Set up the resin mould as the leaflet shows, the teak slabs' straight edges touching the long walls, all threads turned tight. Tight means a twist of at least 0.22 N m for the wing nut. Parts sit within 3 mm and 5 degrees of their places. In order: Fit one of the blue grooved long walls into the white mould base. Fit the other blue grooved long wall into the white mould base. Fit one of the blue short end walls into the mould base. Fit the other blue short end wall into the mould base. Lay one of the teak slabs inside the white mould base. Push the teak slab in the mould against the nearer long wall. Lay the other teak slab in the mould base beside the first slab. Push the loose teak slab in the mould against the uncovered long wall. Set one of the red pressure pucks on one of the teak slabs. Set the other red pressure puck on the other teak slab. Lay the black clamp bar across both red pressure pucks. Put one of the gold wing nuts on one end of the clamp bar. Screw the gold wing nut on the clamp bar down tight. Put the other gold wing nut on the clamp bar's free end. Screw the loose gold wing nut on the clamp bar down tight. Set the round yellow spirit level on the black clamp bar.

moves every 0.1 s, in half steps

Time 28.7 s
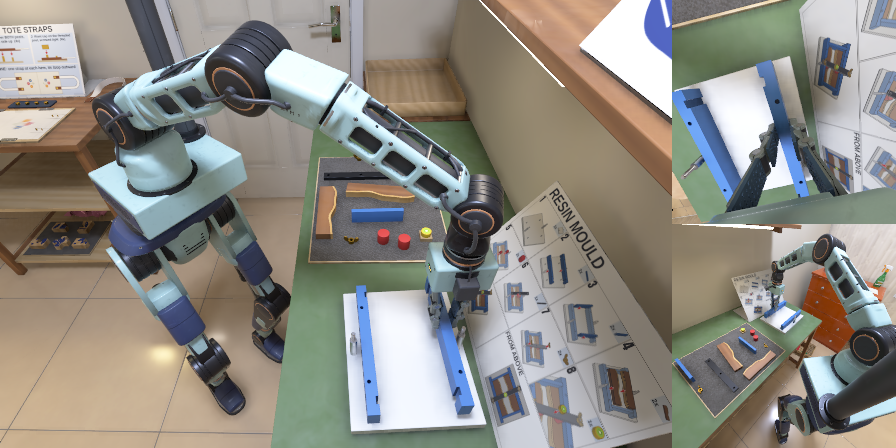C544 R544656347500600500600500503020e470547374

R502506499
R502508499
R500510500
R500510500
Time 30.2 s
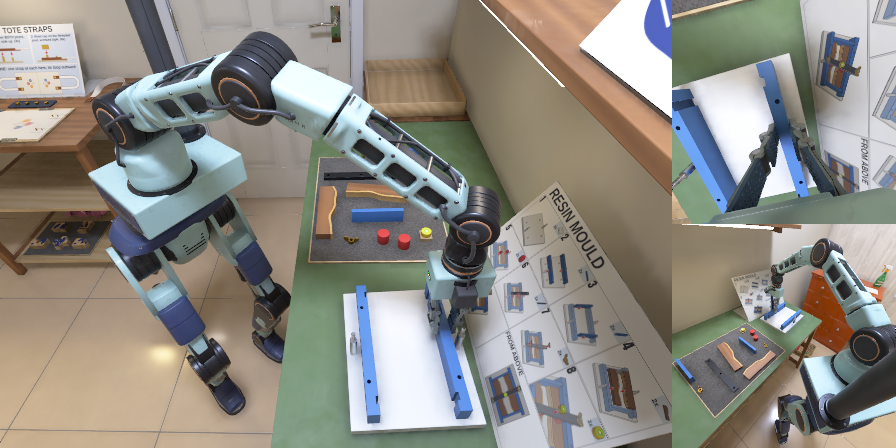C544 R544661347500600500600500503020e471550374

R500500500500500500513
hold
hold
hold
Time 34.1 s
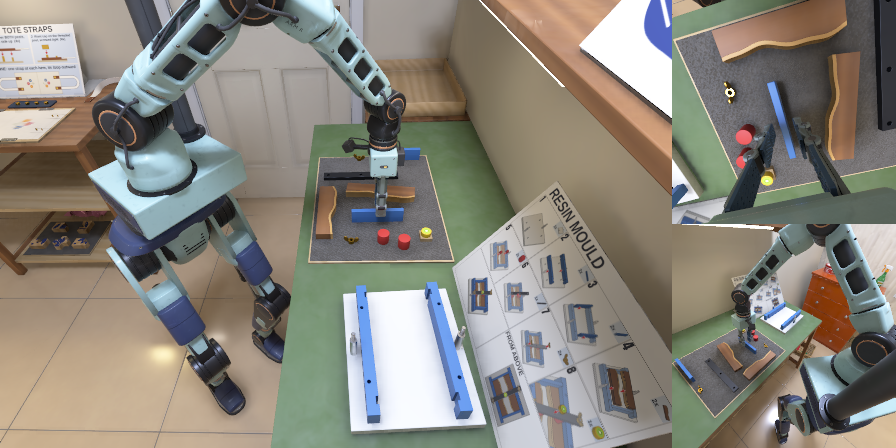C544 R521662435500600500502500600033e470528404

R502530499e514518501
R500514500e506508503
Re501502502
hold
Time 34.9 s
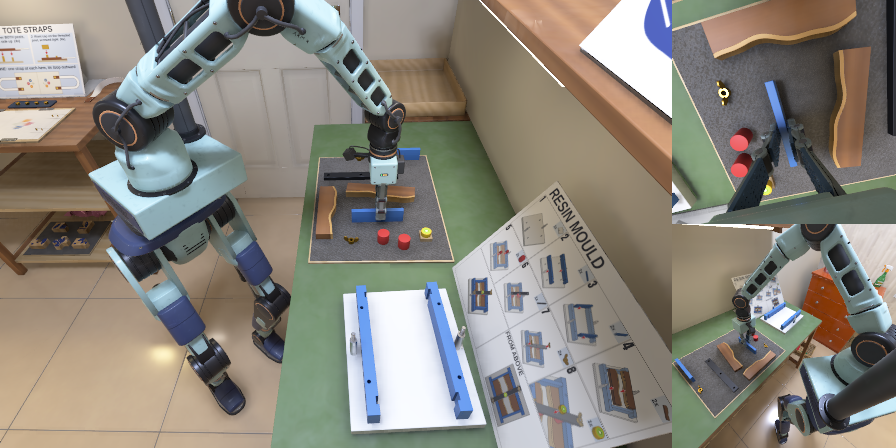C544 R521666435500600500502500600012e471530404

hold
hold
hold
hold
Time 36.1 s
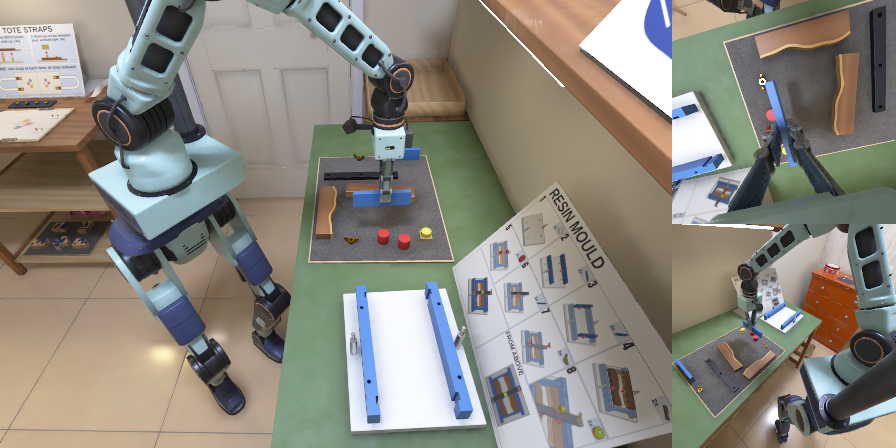C544 R522640421500600500501500600011e457516396

R507498386500498500500e485508440
R508502388
R508500388500498500500
R507500389498498501500
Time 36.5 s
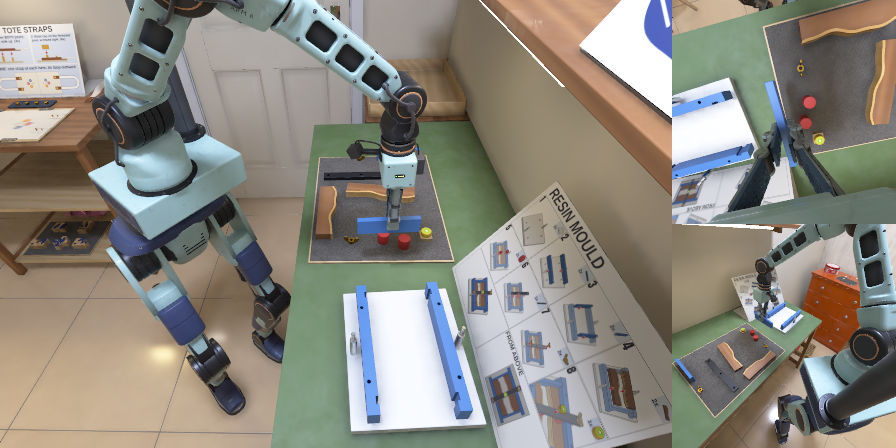C544 R524640397500600501499499600011e454518384

R506500387
R506502391
R505516399500498500500
R506532416
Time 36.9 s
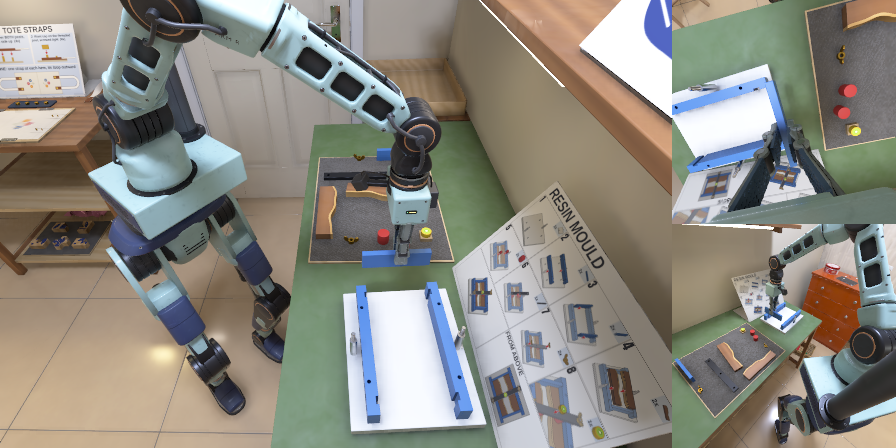C544 R525641374500600501498499600011e452523374

R504542450497498499500
R503538480
R501524497
hold
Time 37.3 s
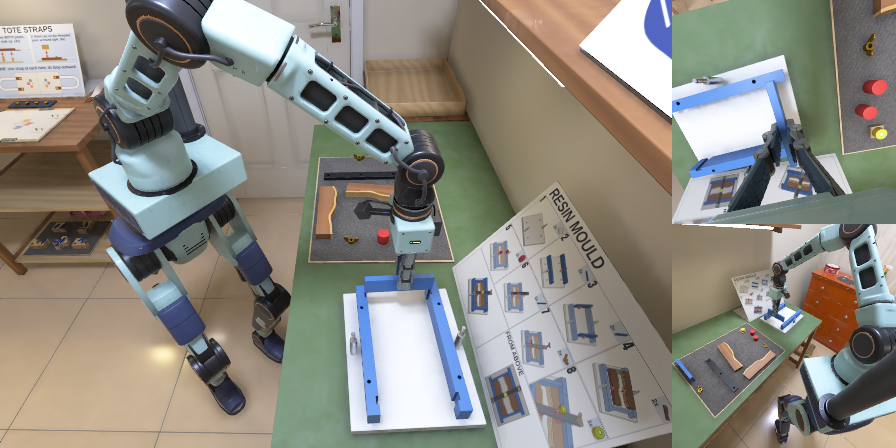C544 R526649367500600500497500600011e454528370

hold
R498500501
hold
R500500500
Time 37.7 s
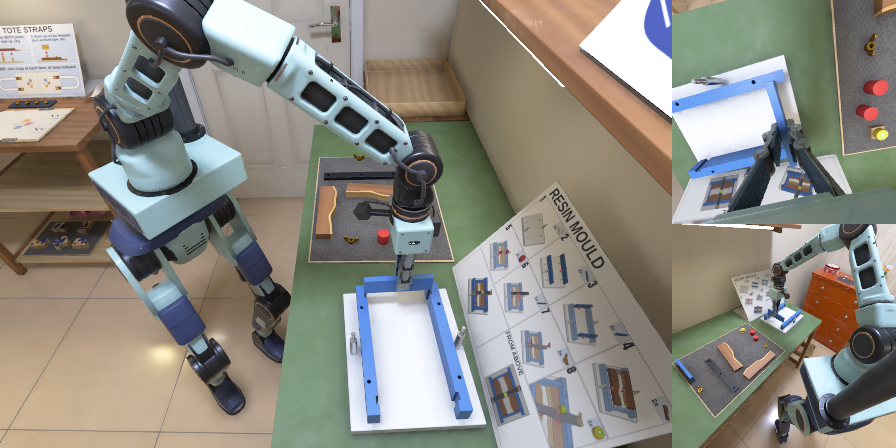C544 R526649367500600500497500600011e454528370

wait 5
R500502500
R500504500
R502506499501500502500
R502506499
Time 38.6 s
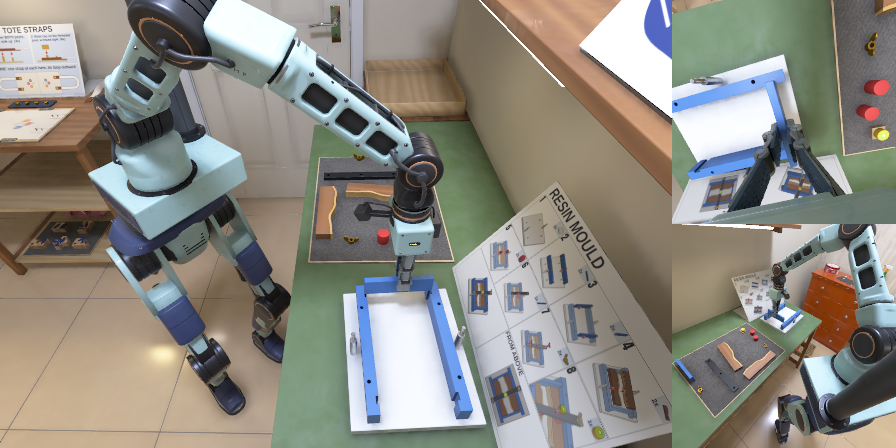C544 R526650367500600500497500600011e455529370

R500506500
R499508498
R500510500
R500510500
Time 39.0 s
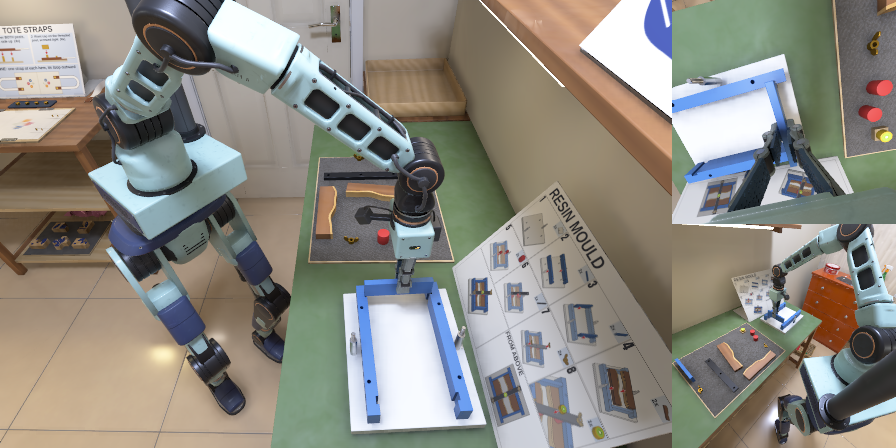C544 R526652366499600500497500600011e456530370

R500510500
R500510500
R500510500
R500510500
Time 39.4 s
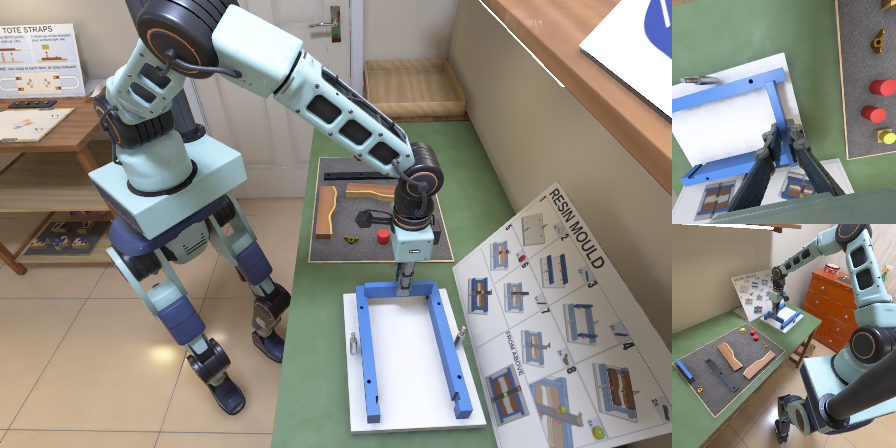C544 R526654366499600500497500600011e456531370

R500510500
R500510500
R500510500
R500510500
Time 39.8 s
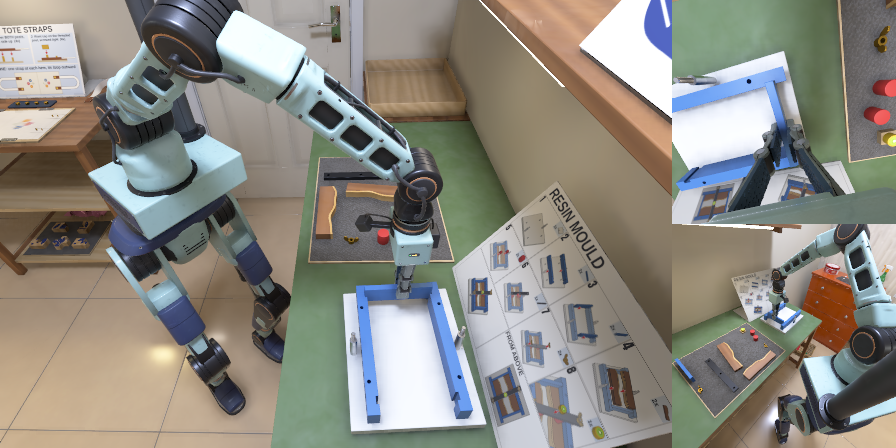C544 R526657367499600500497500600011e457532369

R500508500
R500508500
R500510500
R500510500
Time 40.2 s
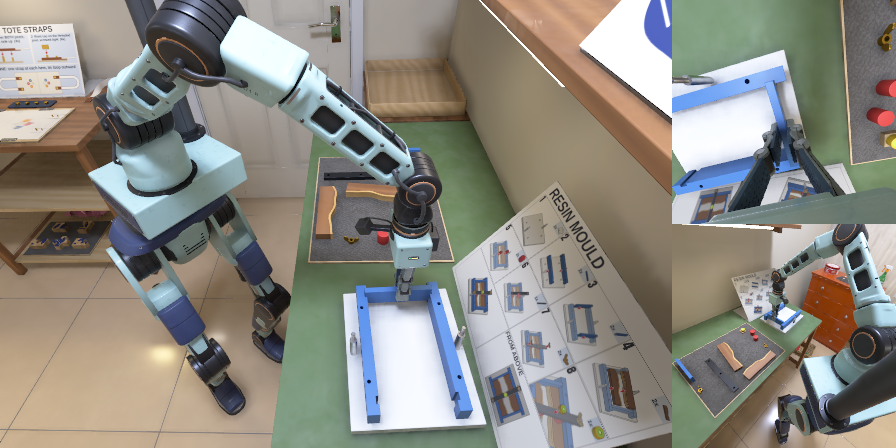C544 R526659367499600500497500600011e458534369

R500510500
R500510500
R500510500e500510491
R500510500e500510491
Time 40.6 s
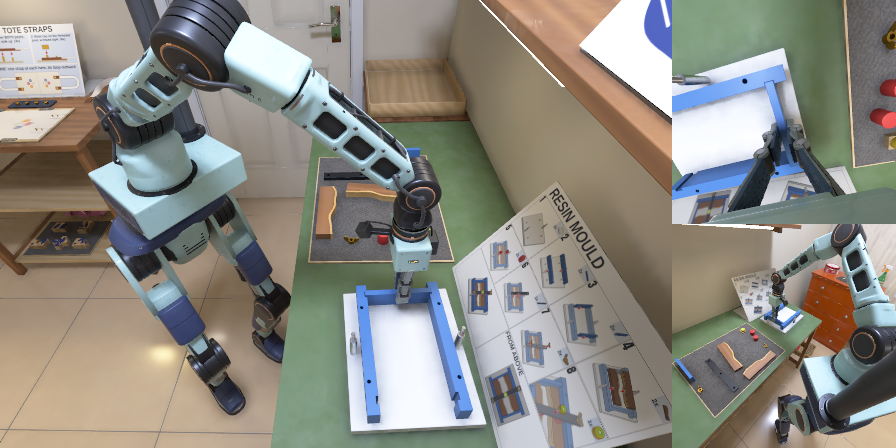C544 R526661367499600500497500600011e459535368

R499508498e500506496
Re502502499
hold
hold
hold
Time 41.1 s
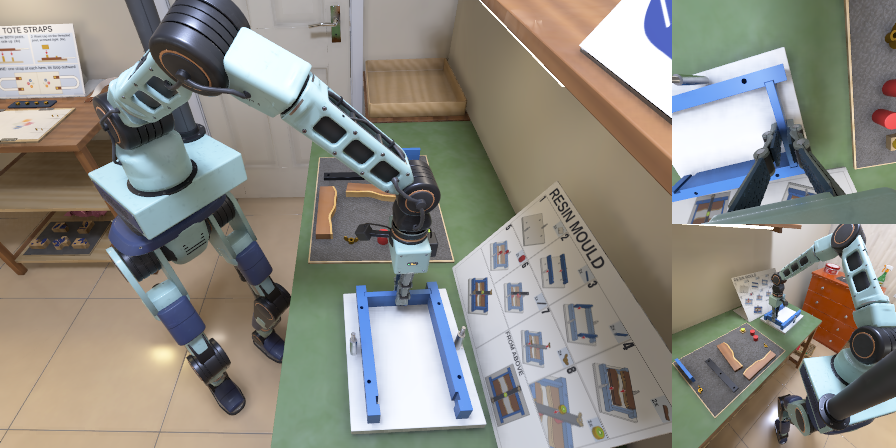C544 R526662366500600500497500600011e459536368

R500502500500500500513
hold
hold
hold
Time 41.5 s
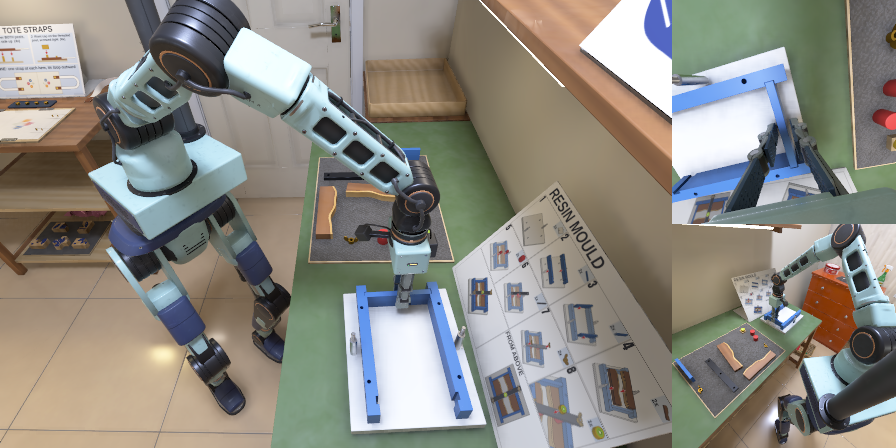C544 R526662366500600500497500600024e459536368

R501486502
R501462502
R500438512500500500508
R503424530
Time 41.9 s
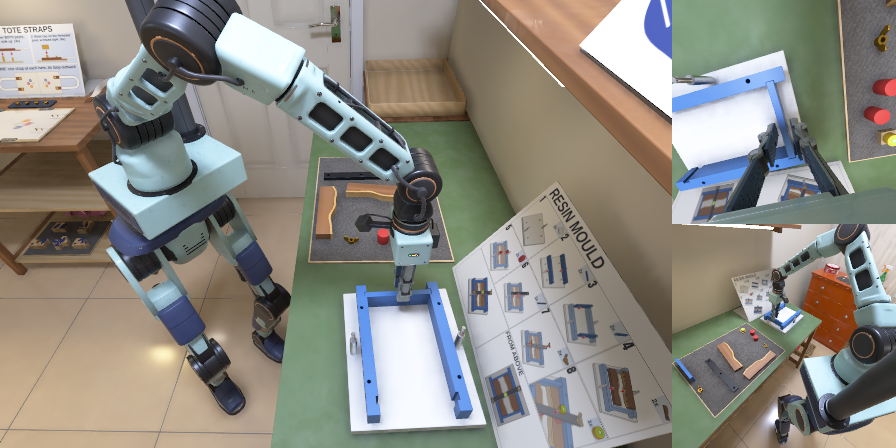C544 R526655367500600500497500600024e456531369

R507434558500502500500
R512460587
R513486602
R516496608
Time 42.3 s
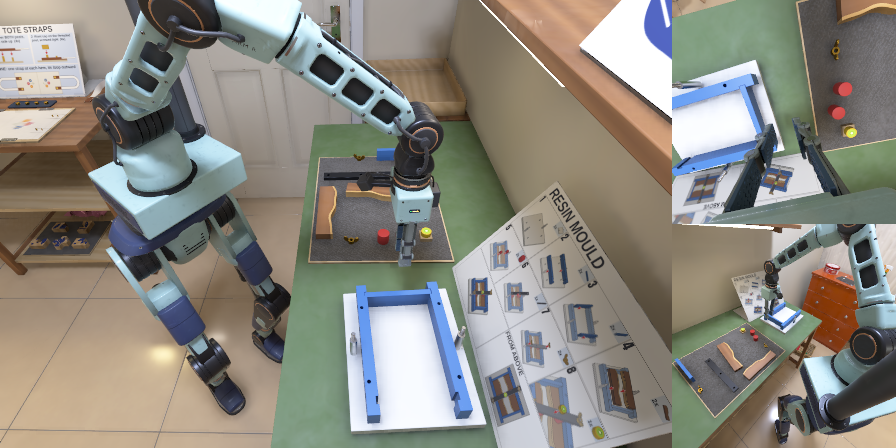C544 R528645384500600500498500600032e456524378

R514500607501502502500
R514500607
R515500609
R514500607e524504544
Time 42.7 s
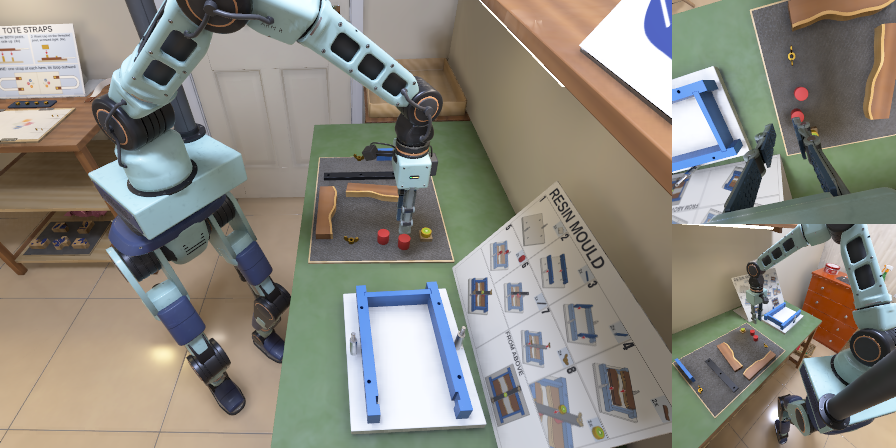C544 R531645407499600500499500600032e462524389

R514500607502502499500e524508544
R515500606e525510548
R515500606e525512553
R515500609e524514555
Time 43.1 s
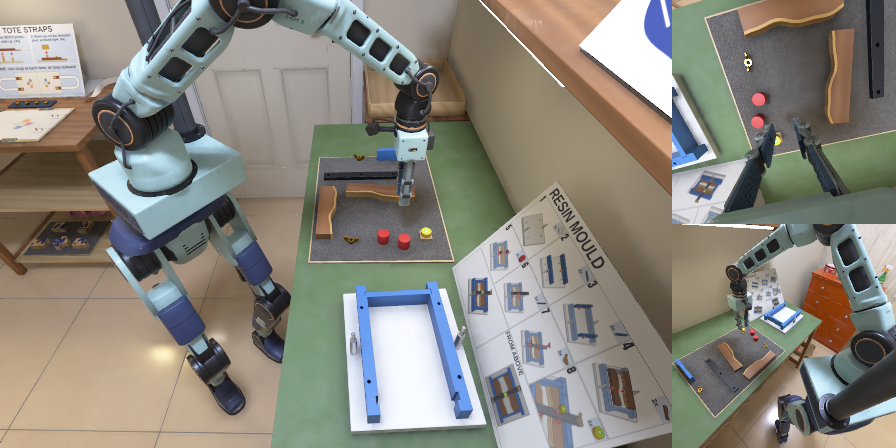C544 R534645431499600500500500600032e468526400

R513500605499502498500e524516555
R514500607e523520558
R515500609502502499500e522522561
R515502609
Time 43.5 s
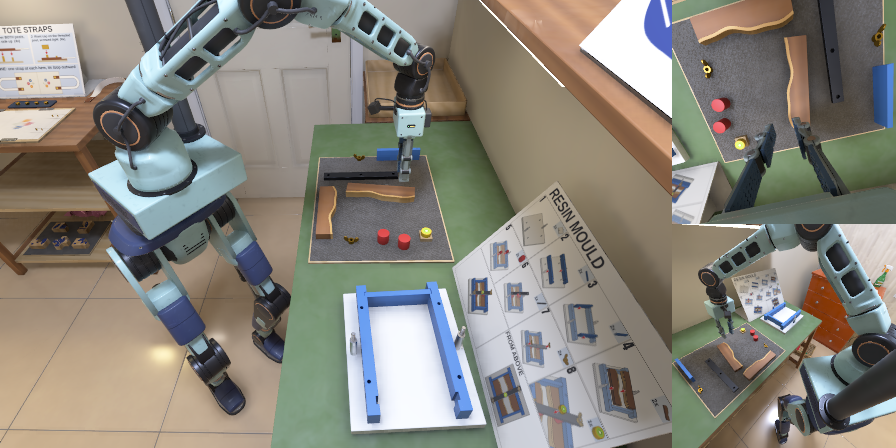C544 R537645454500600500501500600032e473531413

R514500604
R514500607
R514500607
R514500607502502499500
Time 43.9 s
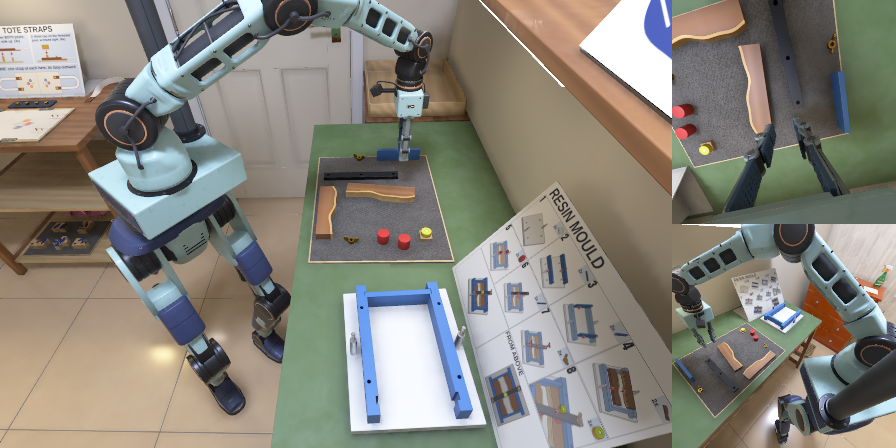C544 R540645477499600500501500600032e477538428

R514500607
R514502607
R512518596
R511544577
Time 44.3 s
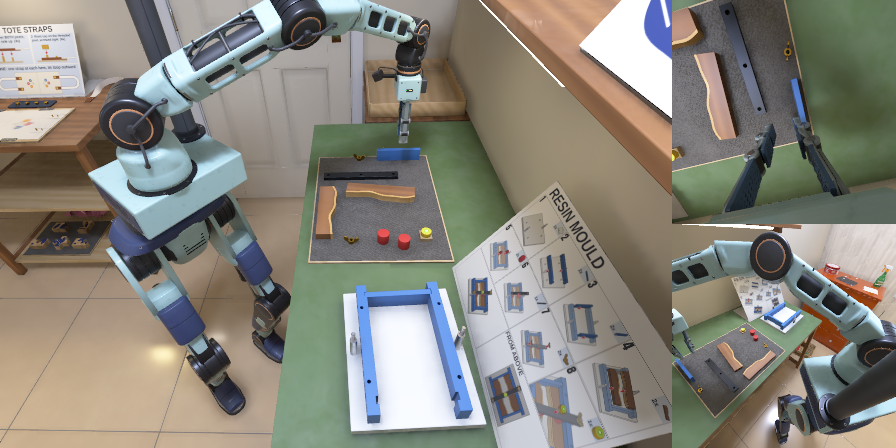C544 R543645497499600500502500600032e479551445

R508558551501502497500
R504552523
R501534506
R502516499
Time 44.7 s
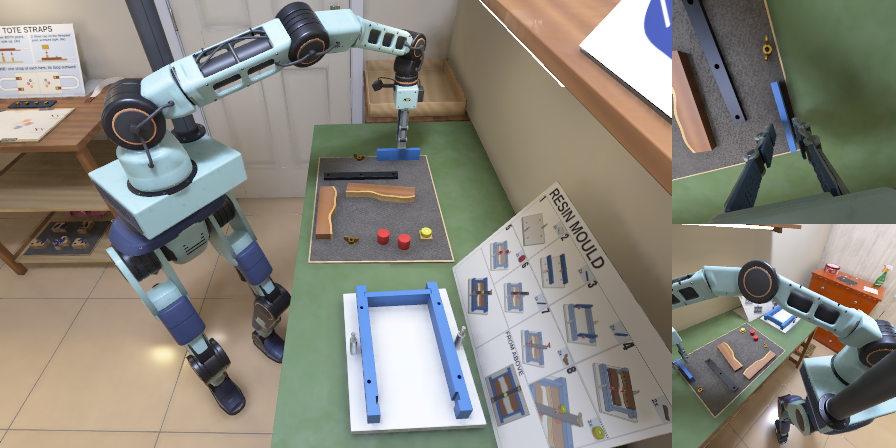C544 R544657506500600500504500600032e480561452

hold
R502500499
hold
hold
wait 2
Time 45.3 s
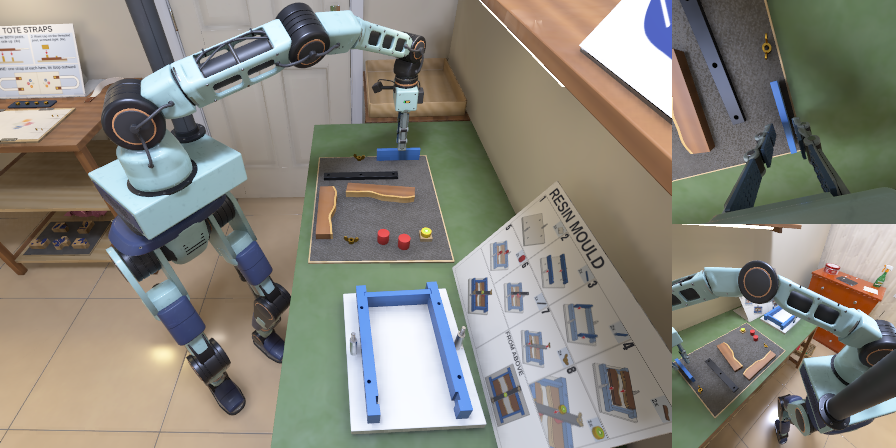C544 R544657506500600500503500600032e480561452

R502522503
R503542505
R500544504
R501530502
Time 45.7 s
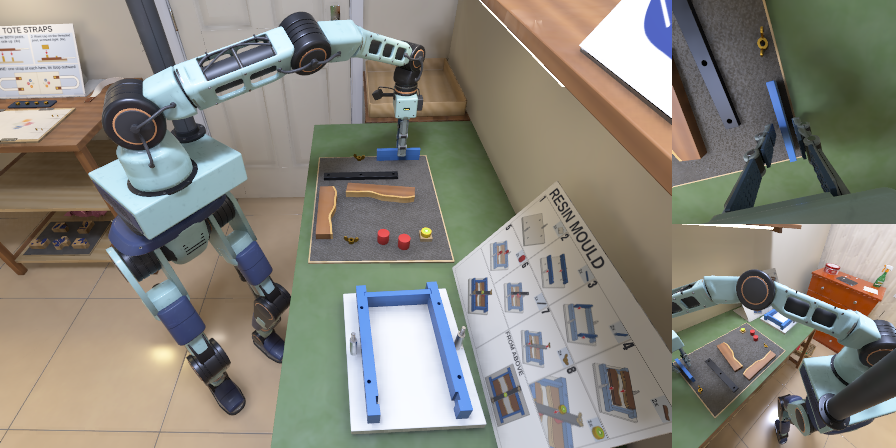C544 R544664507500600500503500600032e480566453

R500514500500500500500
hold
R500500500
R500500500500500500468
